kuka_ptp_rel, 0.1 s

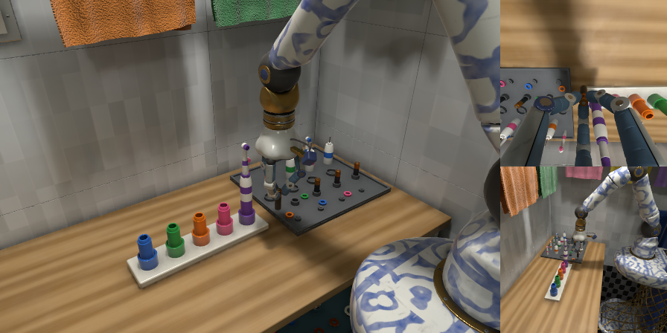R joints -19 25 -11 116 6 40 -55, 463 64 132, 1 -2 -100, 51 86 -1, 9, tips 0 -12 146, 11 6 147, -11 6 146. Torso joints 578. Base. Camera -53 477 567, 72 -48 -50, -56 -83 -2

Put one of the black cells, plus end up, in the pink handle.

PTP_REL {A1 -2.55, A2 -0.93, A3 0.54, A4 0.27, A5 -0.56, A6 0.65, A7 2.99}
GRIP(0.0)
